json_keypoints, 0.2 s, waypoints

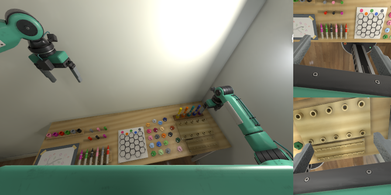R 567 -474 238, 1 -2 -100, 17 -99 2, 110. L 501 365 600, 0 0 -100, 0 -100 0, 110. Base. Head 0 49. Camera 132 0 902, 65 0 -76, 0 -100 0
{"right": {"points": [566.6, -472.5, 358.4, 556.3, -410.3, 237.3, 578.3, -538.4, 239.5]}, "left": {"points": [501.3, 365.7, 719.7, 501.1, 300.5, 599.8, 501.0, 430.5, 599.6]}, "base": [0.0, 0.0, 0.000], "head": [-0.002, 0.861]}

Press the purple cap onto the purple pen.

{"right": {"points": [562.0, -470.8, 358.8, 551.1, -408.1, 238.1, 573.1, -536.2, 239.5]}, "left": {"points": [501.8, 365.9, 719.3, 501.7, 300.6, 599.4, 501.6, 430.6, 599.1]}, "base": [0.0, -0.1, 0.000]}
